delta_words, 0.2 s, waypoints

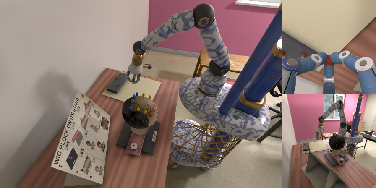R -38 659 773, -16 98 10, -30 4 -95, 5, tips 0 -11 145, 9 5 145, -9 5 146. Base. Camera 823, 2 71 70, 100 -2 0

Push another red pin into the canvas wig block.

R right 30 up 28 near 35 tipaway 2 ccw 1 tipleft 3 open 6t500519488i477486482m524487482 B500500500
